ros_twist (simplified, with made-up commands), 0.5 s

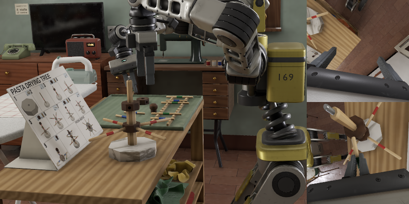R 446 -49 1003, -29 34 -90, 96 14 -25, 9. L 300 345 1135, 0 0 -100, -42 91 0, 110. Base. Camera -19 1634 1391, 22 -95 -24, -98 -22 -4

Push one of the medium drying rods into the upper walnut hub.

right_twist: {linear: {x: 0.001, y: -0.006, z: -0.010}, angular: {x: 0.00, y: 0.00, z: -0.01}}
right_gripper: {position: 0.000}
left_twist: {linear: {x: 0.000, y: 0.000, z: 0.000}, angular: {x: 0.00, y: 0.00, z: 0.00}}
left_gripper: {position: 0.110}
cmd_vel: {linear: {x: 0.000, y: 0.000}, angular: {z: 0.000}}
